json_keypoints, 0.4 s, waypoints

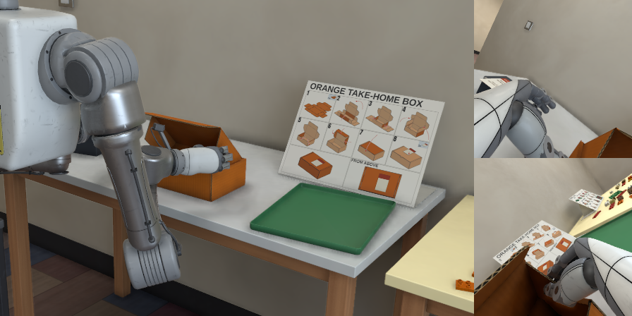R 596 -124 886, 94 27 -19, 29 -95 8, 0, tips 17 43 134, 24 58 136, 7 57 136, -11 54 130. L 562 192 895, 82 -47 -33, -54 -82 -18, 80, tips 11 -2 134, 25 -99 136, 6 -99 135, -11 -99 132. Base. Camera -714 -1077 1394, 79 54 -31, 57 -82 4
{"right": {"points": [483.0, -156.3, 908.9, 593.4, -114.6, 884.9, 599.1, -133.7, 886.6], "thumb": [17.4, 43.1, 133.7], "index": [24.3, 58.1, 135.5], "middle": [6.9, 57.1, 136.5], "ring": [-10.6, 53.8, 130.3]}, "left": {"points": [464.2, 248.5, 935.1, 534.9, 151.1, 885.8, 589.6, 233.3, 904.1], "thumb": [10.7, -2.4, 134.0], "index": [24.8, -99.0, 135.6], "middle": [6.4, -99.2, 135.3], "ring": [-11.3, -99.3, 131.6]}, "base": [0.0, 0.0, 0.000]}

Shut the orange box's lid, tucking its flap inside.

{"right": {"points": [483.8, -156.6, 907.8, 593.9, -114.6, 883.1, 599.8, -133.6, 884.7], "thumb": [19.3, 67.0, 123.5], "index": [22.3, 46.9, 131.2], "middle": [5.8, 49.0, 132.5], "ring": [-10.6, 48.7, 127.6]}, "left": {"points": [530.2, 243.0, 1074.0, 550.9, 152.3, 983.1, 633.1, 206.4, 1003.3], "thumb": [10.4, -1.6, 134.0], "index": [24.8, -99.2, 135.5], "middle": [6.3, -98.8, 135.3], "ring": [-11.3, -99.5, 131.5]}, "base": [-0.1, 0.0, 0.000]}
